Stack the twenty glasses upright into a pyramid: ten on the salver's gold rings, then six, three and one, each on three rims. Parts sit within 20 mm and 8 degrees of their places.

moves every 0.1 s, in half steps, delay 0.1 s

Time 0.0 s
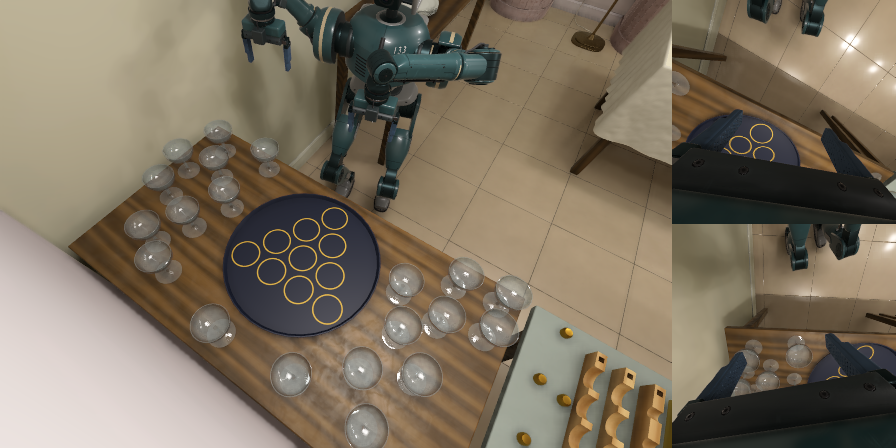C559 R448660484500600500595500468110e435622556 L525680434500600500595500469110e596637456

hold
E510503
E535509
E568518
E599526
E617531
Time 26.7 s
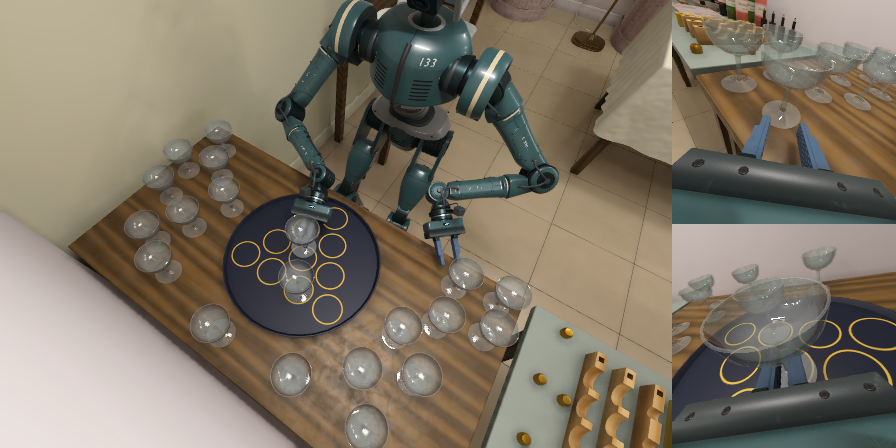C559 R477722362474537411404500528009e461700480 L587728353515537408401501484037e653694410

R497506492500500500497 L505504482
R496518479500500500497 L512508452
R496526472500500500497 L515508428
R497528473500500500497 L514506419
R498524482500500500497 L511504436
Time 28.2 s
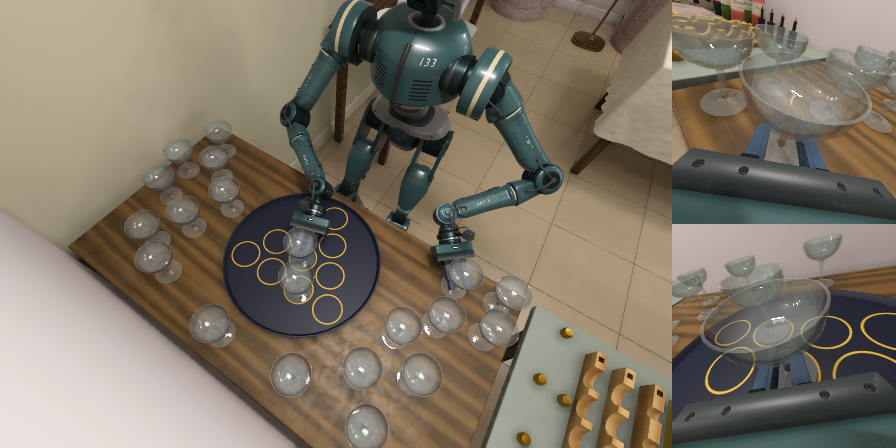C559 R476730355473537411404500529019e466701475 L591730334515537408401501485029e652691405

hold
R500500500
L500500500500500500496
R501498502 L498498501
R505496518 L497488502
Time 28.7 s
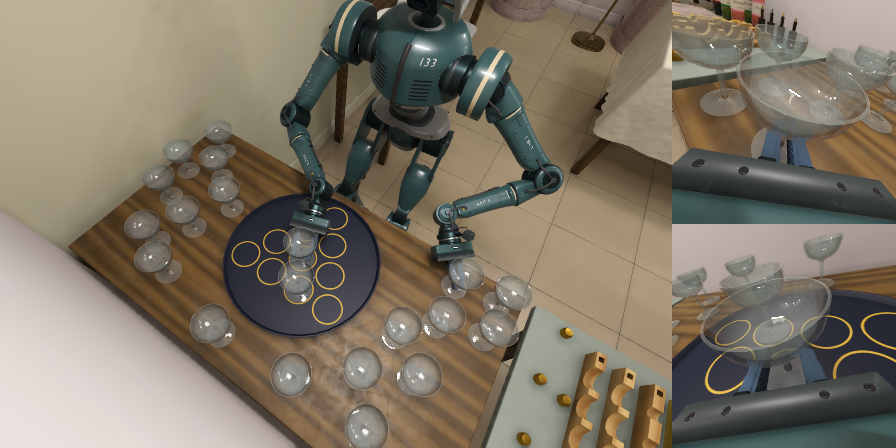C559 R476730355473537411404500529037e466701475 L591730334515537408401501484009e652691405

R508494538 L491474504500502500500
R505492559500506500500 L470466512500512500500
R492490576500512500500 L444468524500522500500
R470492589500522500500 L422476534500530500500
R449496595500530500500 L406482539500536500500
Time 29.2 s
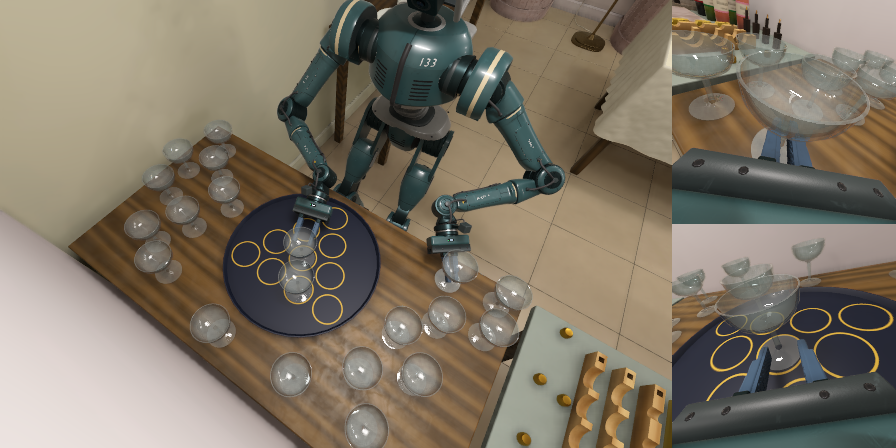C559 R475728370468537413406500534037e462703484 L582724338504537407400501495009e652689404

R438498595500536500500 L403488542500540500500
R432498594500538500500 L401492543500540500500
R431500592500538500500 L401494543500540500500
R430500593498538501500 L402494544500540500500
R430500593498538501500 L404494543501540502500
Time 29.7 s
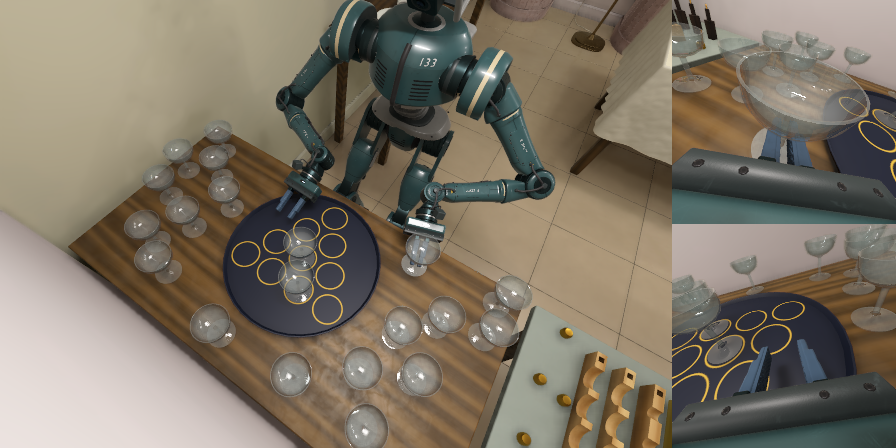C559 R459727395442537428422500563037e459706501 L556721349471537412405501531009e647693403

R430500591500538500500 L405494545501538502500
R430500591500538500500 L402496544500538500500
R431500592500538500500 L402496544500540500500
R431502592500538500500 L405496545500540500500
R428502592500538500500 L405496545500540500500
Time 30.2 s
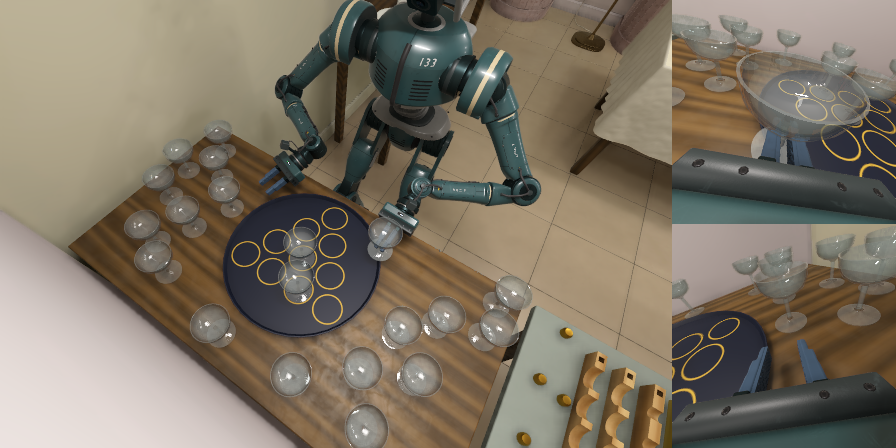C559 R440727420421537451448500585037e457705516 L530720361442537428422501563009e638697400

R426502588500538500500 L401498543500538500500
R426502584500536500500 L402502540500538500500
R432504561500528500500 L413510531503532501500
R439506535500518500500 L431516519503522501500
R457506514 L458516506500512500500
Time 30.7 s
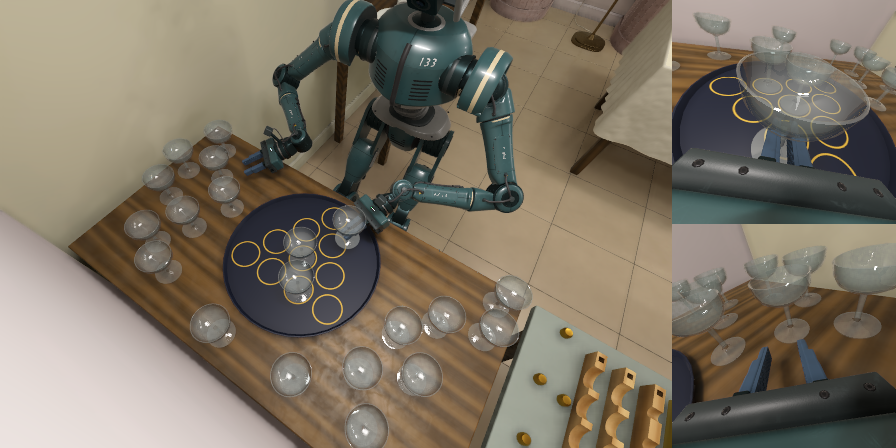C559 R421728440410537476475501597037e454701526 L505721371422538450446500584009e625699394

R478504503 L482514498
R492500498 L495506496
hold
hold
hold
R467506490 L490510495
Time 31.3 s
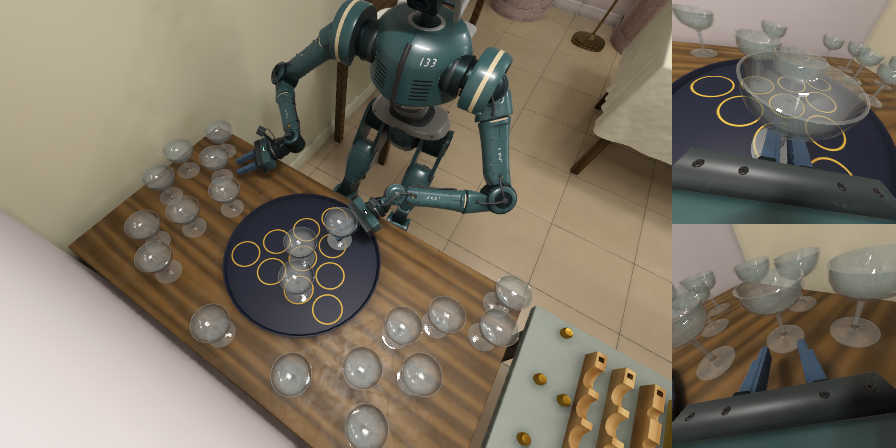C559 R417728441410537478477500597037e453699526 L501723371420537453449500586009e620700393

R433512481 L478520488501500502500
R415512479 L475524487
R420508480 L482522490
R444502487500500500500 L491518497
R471500492 L497512499
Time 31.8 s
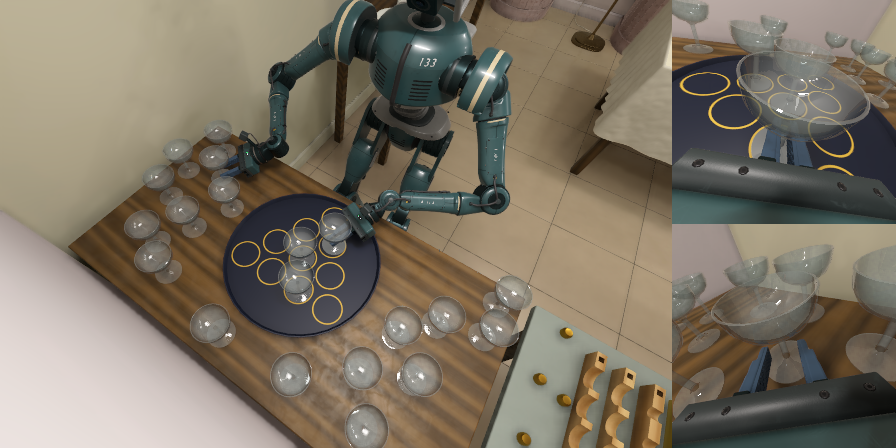C559 R401731437410537478477500597037e451698523 L496728369420537453449500586009e616702394

L500506500
L500504500
R500500500
hold
R500500500500500500470 L500504500500500500528
hold
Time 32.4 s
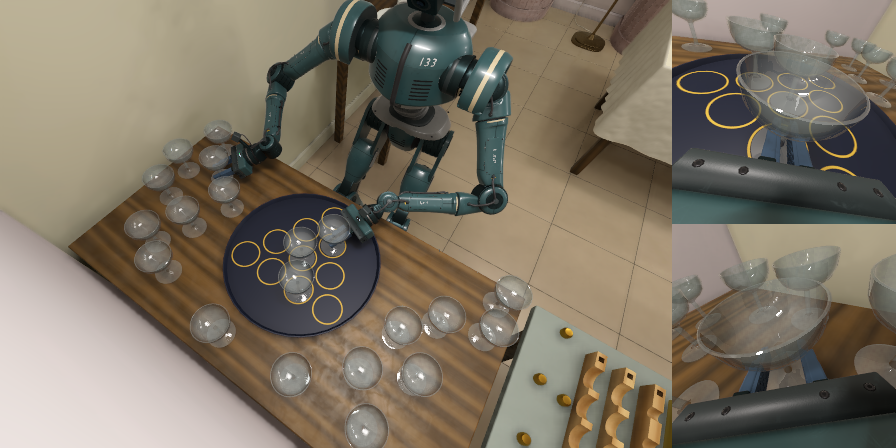C559 R397731436410537478477500597037e450697522 L496729369420537453449500586009e615702395

L500504500
hold
hold
hold
R500498500 L503500501
R502488499500500500496 L512498507
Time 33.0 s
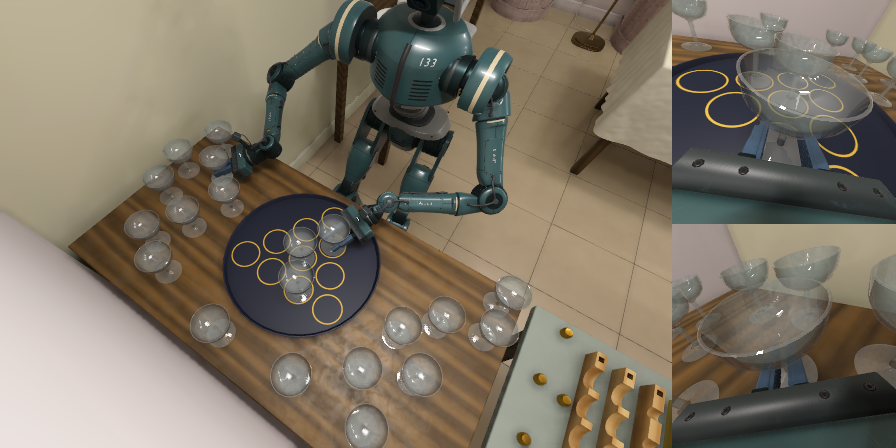C559 R397731436410537478477500597010e450697522 L496730369420537453449500586037e615702395

R508474497500498500500 L525494513501500497500
R529464493500488500500 L541492516
R555462486500478500500 L555492512500498500500
R577466479500468500500 L563490487500494500500
R591472472500464500500 L564488459500490500500
